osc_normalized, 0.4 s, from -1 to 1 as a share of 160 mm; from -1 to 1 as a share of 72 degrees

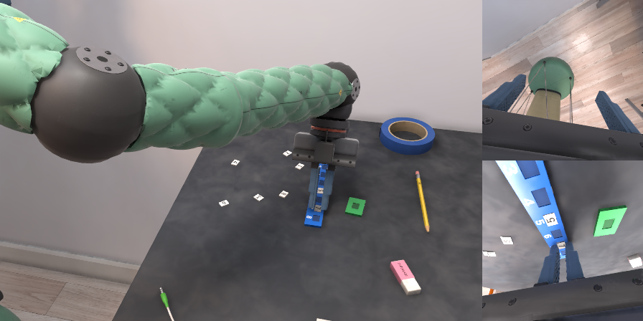R 773 -605 781, -38 -31 -87, 63 -77 0, 11. L 443 -34 1064, 0 0 -100, 0 -100 0, 110. Camera 254 -1096 1390, 47 66 -59, 81 -59 -2

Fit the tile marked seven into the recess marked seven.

[-0.002, 0.003, 0.012, 0.000, 0.000, 0.000, 0.61, 0.000, 0.000, 0.000, 0.000, 0.000, 0.000, -1.00]
